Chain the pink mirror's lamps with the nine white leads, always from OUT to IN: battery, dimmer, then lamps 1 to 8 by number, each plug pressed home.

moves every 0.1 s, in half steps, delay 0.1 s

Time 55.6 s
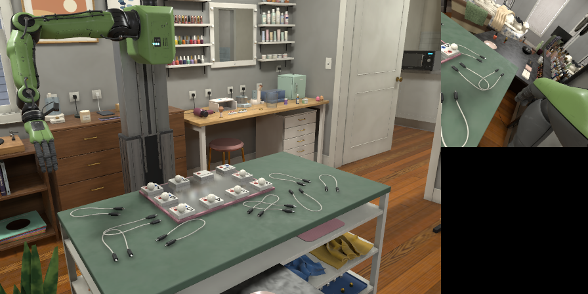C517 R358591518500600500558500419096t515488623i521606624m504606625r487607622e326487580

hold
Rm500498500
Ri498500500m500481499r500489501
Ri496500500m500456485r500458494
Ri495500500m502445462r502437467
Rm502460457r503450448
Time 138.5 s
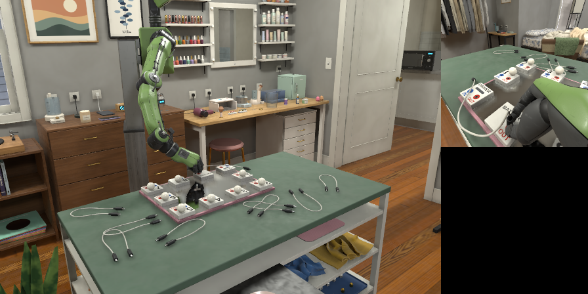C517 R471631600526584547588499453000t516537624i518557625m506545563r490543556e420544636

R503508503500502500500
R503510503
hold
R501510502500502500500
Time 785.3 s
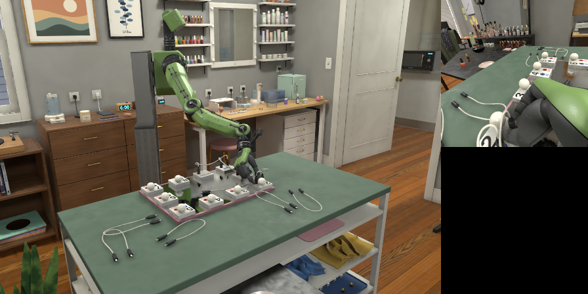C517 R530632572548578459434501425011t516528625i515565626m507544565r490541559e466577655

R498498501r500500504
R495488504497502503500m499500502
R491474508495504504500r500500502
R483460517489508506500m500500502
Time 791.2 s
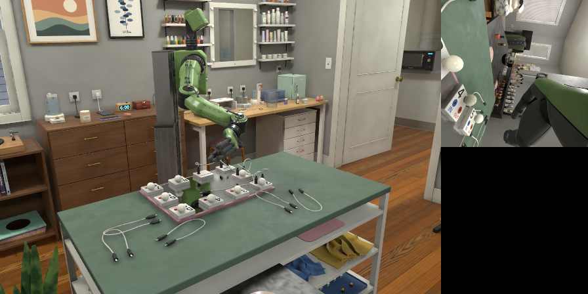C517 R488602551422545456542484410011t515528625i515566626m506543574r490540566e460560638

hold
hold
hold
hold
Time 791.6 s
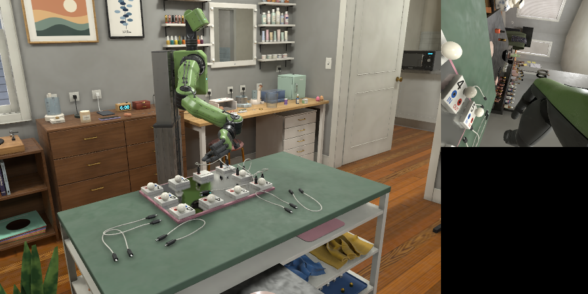C517 R485602550421545457540484410011t515528625i515566626m506543574r490540566e458560638

hold
hold
R494540521504498502500
R485580538511498504500
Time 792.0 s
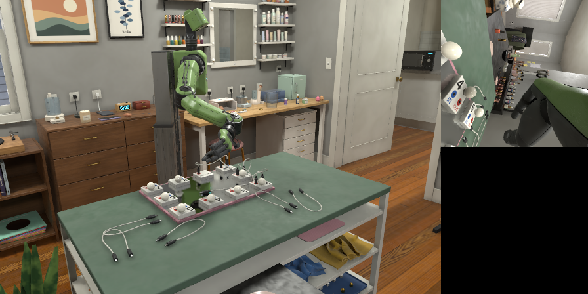C517 R485602550421545457540484410011t515528625i515566626m506543574r490540566e458560638

R483602542514494501500
R491592533513492497500
R496572524512492495500
R497548515507496496500
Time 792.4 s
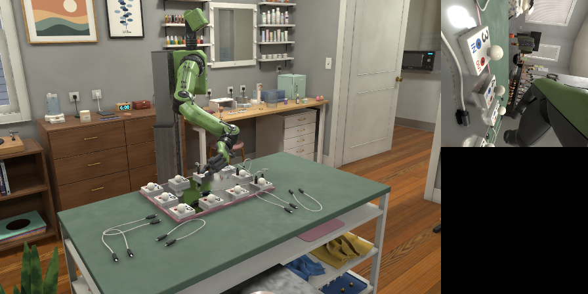C517 R482619558423548458544492410011t515528625i515566626m506543574r490540566e455567641

R498522507503498497500
hold
hold
hold
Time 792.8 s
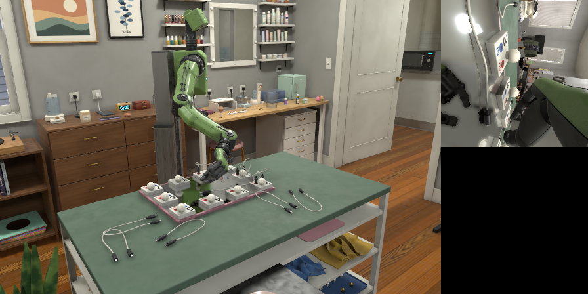C517 R482626560425551458546494411011t515528625i515566626m506543574r490540566e453569642

hold
R500486500497502503500
R501476502495502504500
R503478500
hold
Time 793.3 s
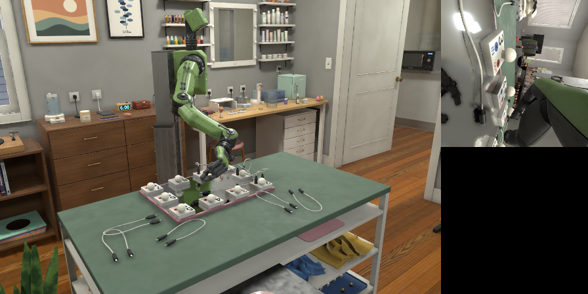C517 R482623560424549458545493411011t515528625i515566626m506543574r490540566e454568642

hold
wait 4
R499498498
hold
hold
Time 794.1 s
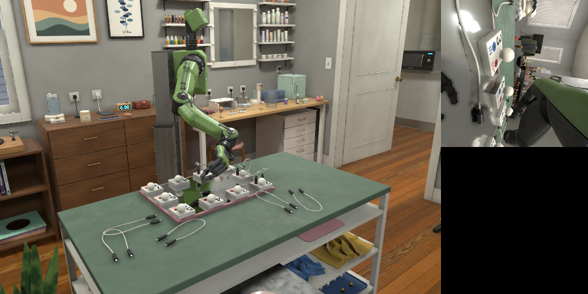C517 R482622560424549458545493411011t515528625i515566626m506543574r490540566e454568642

hold
R500504500
R500512500e500514500
R498522501e500522500
R500520500e500522500
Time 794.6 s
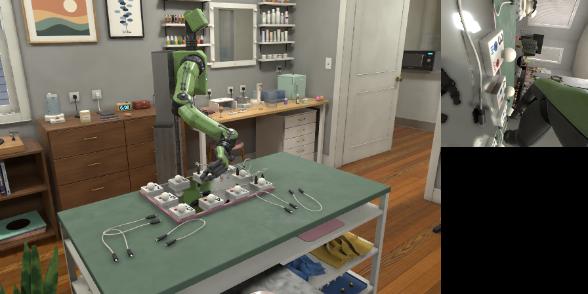C517 R482624559424549458545493411011t515528625i515566626m506543574r490540566e454568642

hold
R501500502
hold
hold
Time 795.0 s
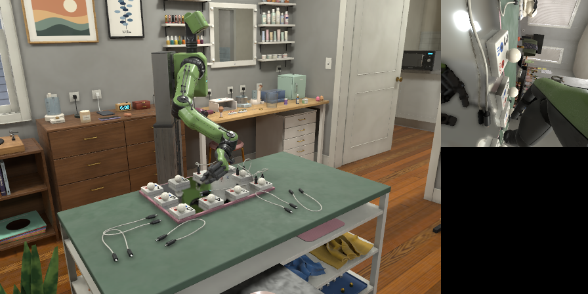C517 R482626559424549458545493411011t515528625i515566626m506543574r490540566e454571642

hold
R501532502502494490500
R503560503506488482500
R498562504508488485500
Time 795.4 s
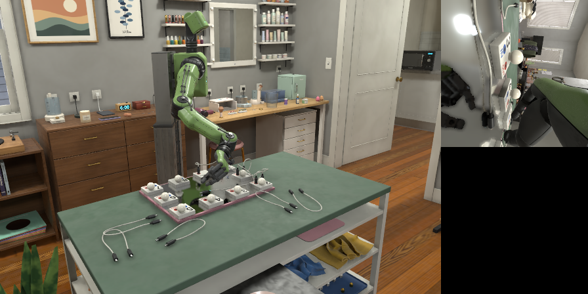C517 R482630560427553456547492412011t515528625i515566626m506543574r490540566e453571642

R498542501506494492500
R500522500505498496500
hold
hold
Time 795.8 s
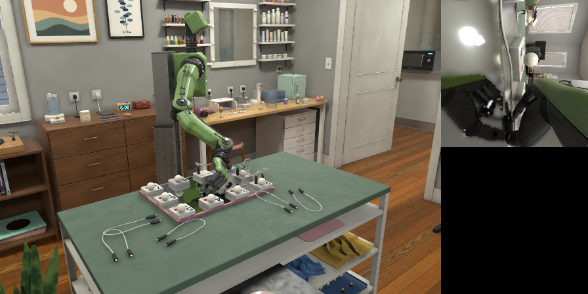C517 R482637560432558456550493414011t512528624i515566626m506543574r490540566e452575644

Rt503505500i500495500
Ri500494500
R500504500t503506500i500493500
Rt503506500i501492499
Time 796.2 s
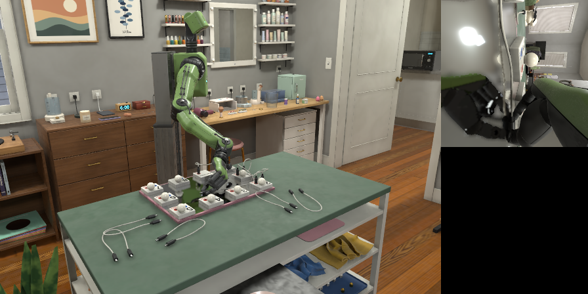C517 R482637560432558456550493414007t512531624i515563626m506543574r490540566e452575644

Rt503505500i501491499
Rt502505500i501491499
Rt503502500i501495499
Rt503506498i502491497m500500499r500500499
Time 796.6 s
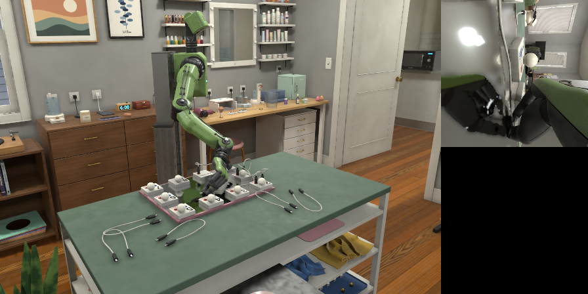C517 R483637560432558455550493414001t513535625i515559627m506543574r490540566e452575644

Rt503511496i502487495m500500497r500500497
Rt503514495i502485494
Rm500500497r500500497
Ri503485495m500500497r500500497
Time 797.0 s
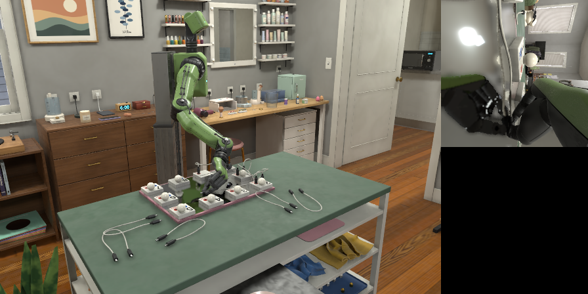C517 R482637560432558455550493414000t513537624i516558626m506543571r490541563e452575644

Rm500500497
Rm500500497r500500497
hold
Rm500500497r500501497
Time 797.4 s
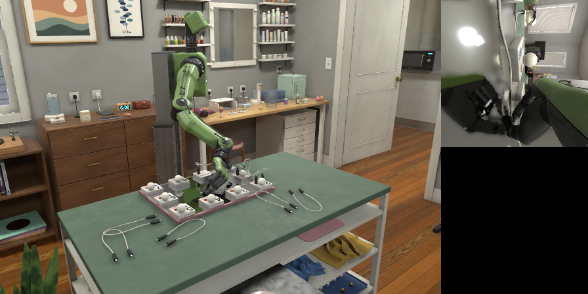C517 R482637560432558455550493414000t513537624i516558626m506544567r490541560e452575644

hold
Rm500500497r500501498
hold
Rm500501498r500501498
hold
R501498502498500501500
R501488502497500503500
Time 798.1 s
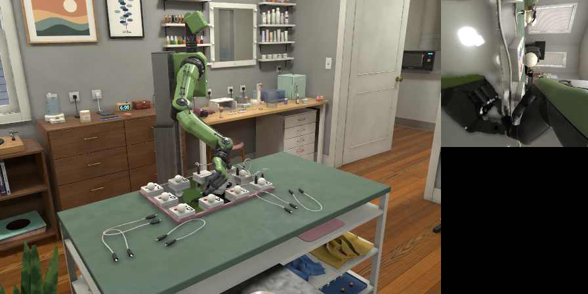C517 R482637560432558455550493414000t513537624i516558626m507545563r490543556e452575644

R500476500494502505500
R500468500494502505500t502510497i500490496r500501500
R501472502493502504500t502506499i500493498r500500501
R501482502494502502500m500500501r500500502
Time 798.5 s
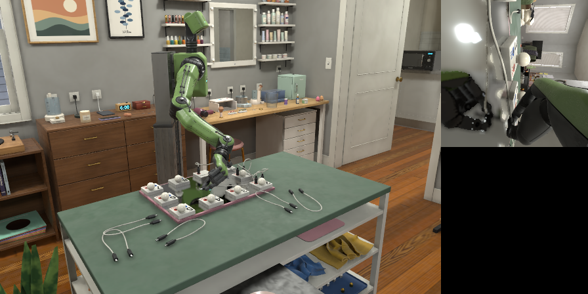C517 R482632560430555454550491414000t513536624i516557626m507545563r490543555e451572642

R500490500t502507498m500500502r500499502
R500496500
hold
hold
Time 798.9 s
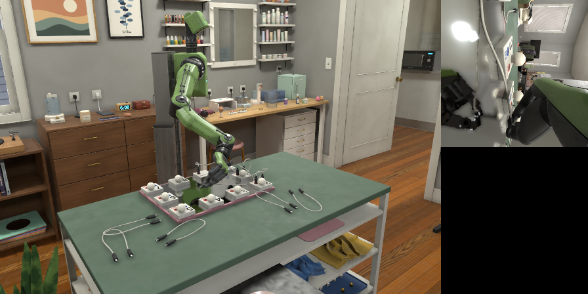C517 R482630560430554453549490414001t514535625i516557626m507545565r490542558e451571642

R516466507496496511500
R530434511491496518500
R535424508488504507500t501508498m500500501r500500501
R527434504485514489500t501510497i501491497
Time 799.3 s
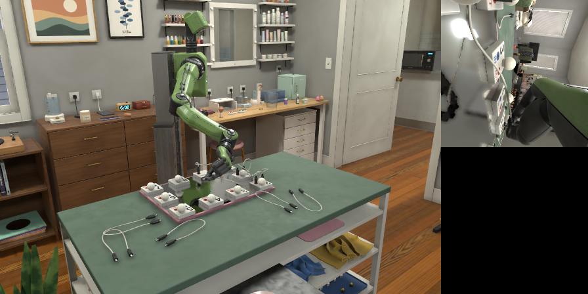C517 R486622561427547450552490415001t514535624i516557626m507545565r490542558e451568641

R517450499484520477500t501508498i501493498
R510462497485520473500
R506474495487520472500
R509476495486520470500
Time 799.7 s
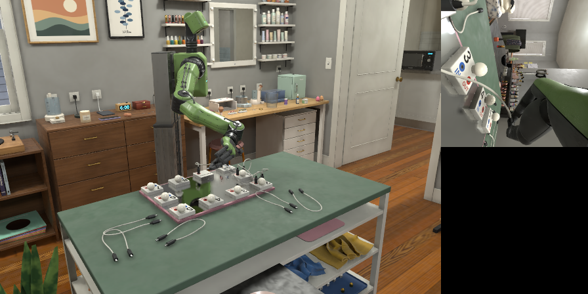C517 R490613561428553455537474411001t513535625i516558626m507545566r490542558e454565639

R510478497487520469500
R512480498487520469500
R512484498487518469500
R513486500487516469500
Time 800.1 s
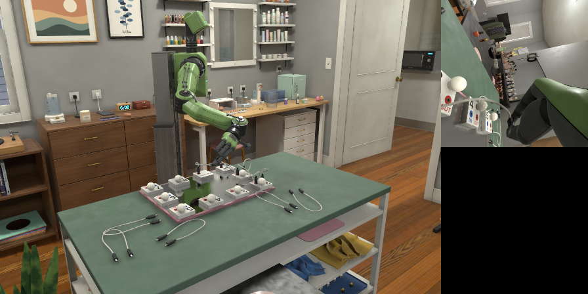C517 R492609560436565459517460410001t513535625i516558626m507545566r490542558e457565639

R516490500489516468500
R516492500488518466500
R516494500489516468500
R517494499489516468500
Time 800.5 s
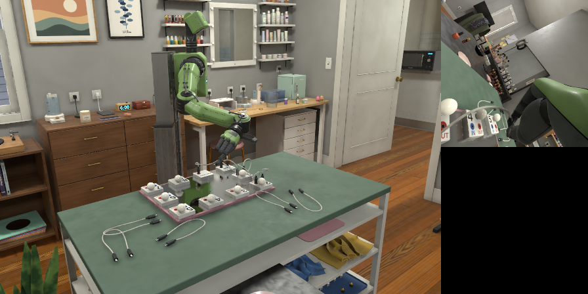C517 R496607560447575460496451413001t513535625i516558626m507545566r490542558e460566639

R518496500490516466500
R518498500490518466500
R517500502490518466500
R516502500489518468500
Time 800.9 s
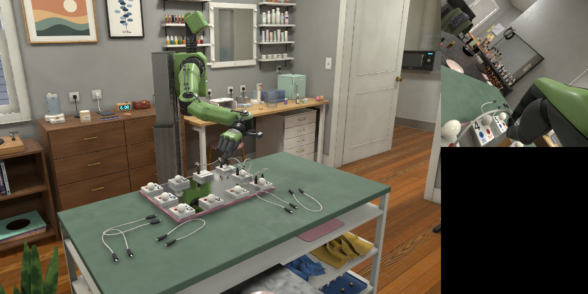C517 R500607560462583460474449418001t513535625i516558626m507545566r490542558e462567640

R516502500489516468500
R516504500490518466500
R514506501490518466500
R513512503492518468500
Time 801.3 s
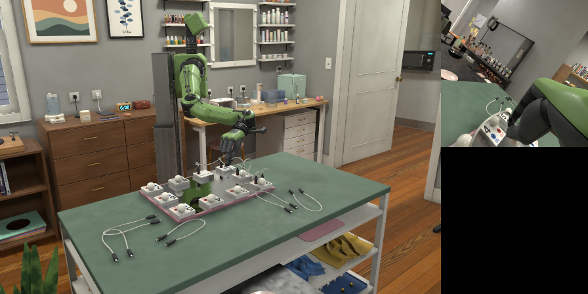C517 R504608559476587457452451427001t513535625i516558626m507545566r490542558e465570640

R513512503492518468500
R513512503492520468500
R511514504492520468500
R511516504493520470500
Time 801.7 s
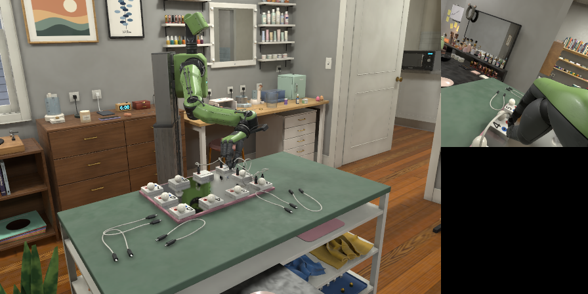C517 R507611560490588454432460438001t513535625i516558626m507545566r490542558e468572642

R510514502493522470500
R513516503492522468500
R511516504492522468500
R511516504491522471500
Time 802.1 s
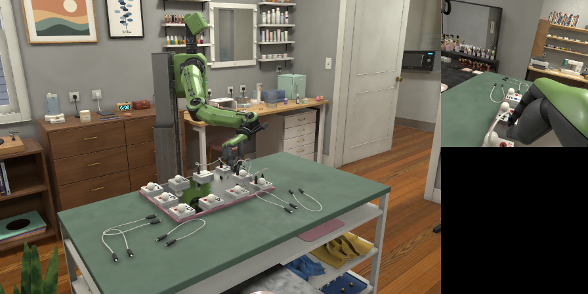C517 R510614560502586449416474452001t513535625i516558626m507545566r490542558e472574643

R512514505491524471500
R512518505491522474500
R510510502494514484500
R503504500498506494500
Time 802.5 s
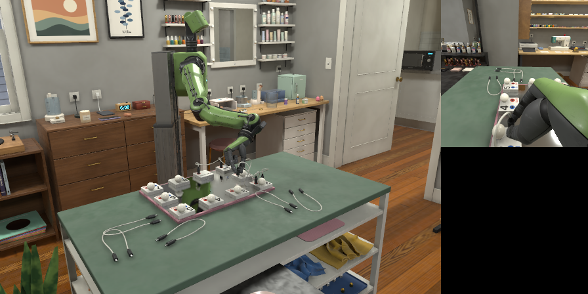C517 R513617561511582443406490467001t513535625i516558626m507545566r490542558e476574645

hold
hold
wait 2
R500500500
R500504500
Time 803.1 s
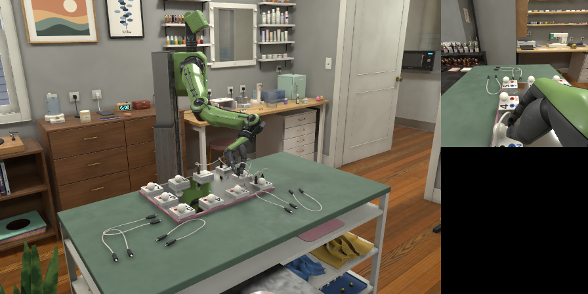C517 R513617561511581443406491468001t513535625i516558626m507545566r490542558e476574645

Re500506500
R501504502
hold
R500498500
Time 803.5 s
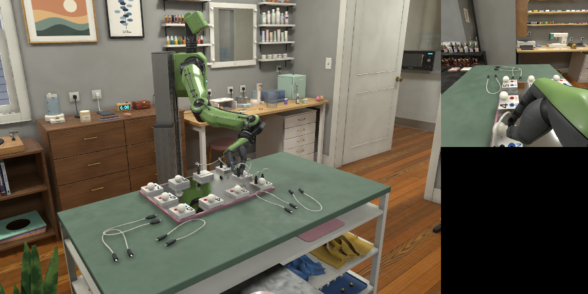C517 R513618561511581443406490468001t513535625i516558626m507545566r490542558e476576645

hold
hold
R501518502500496500500
R501534502499492498500
R500542500499490498500
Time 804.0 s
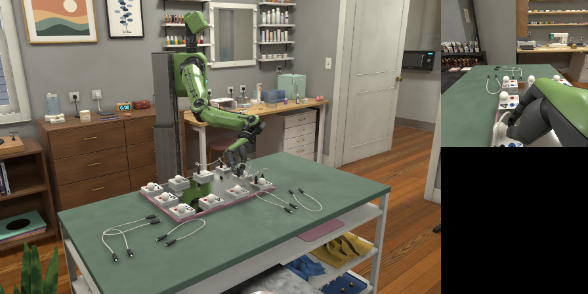C517 R513619561512581443406490467001t513535625i516558626m507545566r490542558e476576645

R500536500499490498500
R498530501500492500500
R498520501500494500500
R500510500
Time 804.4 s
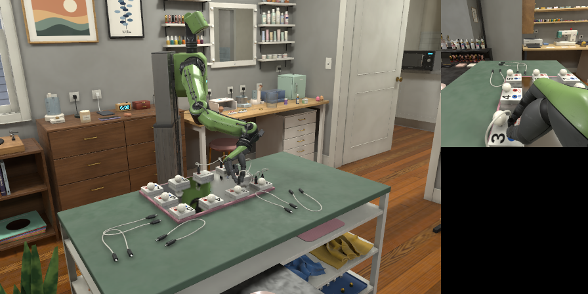C517 R513627561516581443408491461001t513535625i516558626m507545566r490542558e474579647

hold
hold
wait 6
R501502502500498500500
R501504502
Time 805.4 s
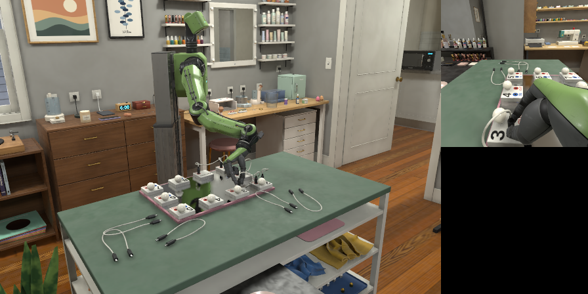C517 R513628561517581444409491460001t513535625i516558626m507545566r490542558e474579647

R500506500500498500500
R498504501500498500500
R498504501
hold
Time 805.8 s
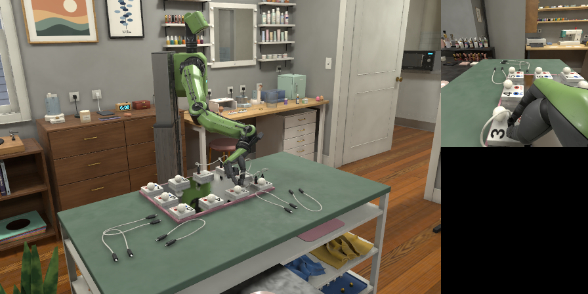C517 R513629561517581444410491458001t513536625i516558626m507545566r490542558e474580647

hold
Rt502509497i501492497
R500502500t502510497i501490497m500500499r500500499
Rt502513496i502488496m500500498
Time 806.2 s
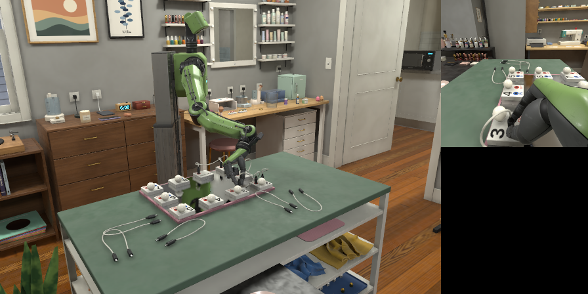C517 R513629561517581444410491458000t514536624i516558626m507545566r490542558e474580647

R500504500500498500500i502487496r500501498
R500506500t502515495i502485495m500500498
R500508500t502517494i502484494
R500508500500498500500t502519493i503482492
